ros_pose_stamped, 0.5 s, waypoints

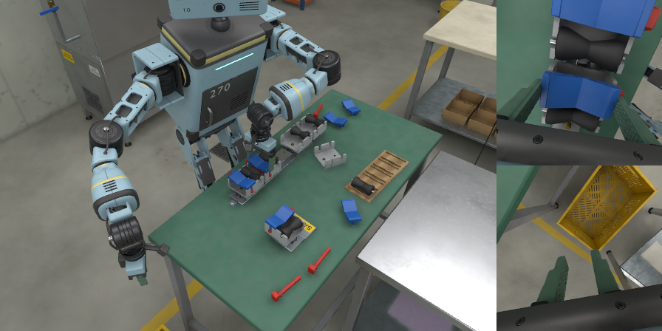R 490 -637 88, 0 0 -100, 88 -47 0, 32. L 354 -70 98, 0 -1 -100, -99 -16 0, 93. Base. Camera 1202 -788 1150, -57 44 -69, 63 77 -3
right_pose: {position: {x: 0.4899, y: -0.6368, z: 0.0882}, orientation: {x: -0.858, y: -0.513, z: -0.001, w: 0.001}}
right_gripper: {position: 0.0321}
left_pose: {position: {x: 0.3542, y: -0.0696, z: 0.0977}, orientation: {x: 0.763, y: -0.647, z: 0.002, w: 0.003}}
left_gripper: {position: 0.0929}
base: {forward: 0.0000, left: 0.0000, turn_left: 0.000}

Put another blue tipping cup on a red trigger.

right_pose: {position: {x: 0.4901, y: -0.6368, z: 0.0882}, orientation: {x: -0.858, y: -0.513, z: -0.001, w: 0.001}}
left_pose: {position: {x: 0.3542, y: -0.0697, z: 0.0911}, orientation: {x: 0.763, y: -0.647, z: 0.002, w: 0.003}}
left_gripper: {position: 0.1039}
base: {forward: 0.0001, left: 0.0000, turn_left: 0.000}
